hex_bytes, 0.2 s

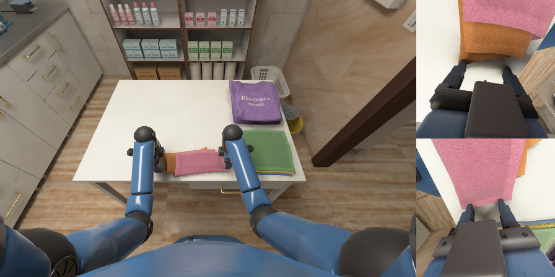R 92 764 401, 0 100 0, -7 0 100, 56. L -242 767 396, 1 100 1, 5 1 -100, 84. Base. Head 0 55. Camera 1582, 0 82 57, 100 0 0

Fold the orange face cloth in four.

80080080080080080067E8048007F480D807808282800800800800800
